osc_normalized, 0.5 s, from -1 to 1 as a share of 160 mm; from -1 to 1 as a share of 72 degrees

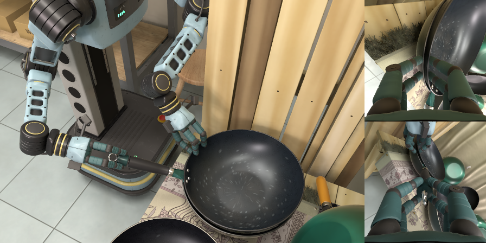R 295 -370 151, 88 35 -32, 44 -39 80, 5, tips 19 -11 129, 19 10 130, -19 9 130, -19 -11 130. L 447 -207 99, 64 -13 -76, 72 -24 65, 4, tips 19 9 130, 19 -11 131, -19 -11 131, -19 10 130. Camera 659 -741 860, -29 60 -75, 90 44 0

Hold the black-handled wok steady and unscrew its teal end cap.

[-0.017, -0.009, 0.006, -0.584, -0.229, 0.215, 1.00, 0.000, 0.000, 0.000, 0.000, 0.000, 0.000, 0.000, 0.000, 0.000, 0.000, 0.000, 0.000, 0.000, 0.000, 0.000, 0.000, 0.000, 0.000, 1.00, 0.000, 0.000, 0.000, 0.000, 0.000, 0.000, 0.000, 0.000, 0.000, 0.000, 0.000, 0.000]
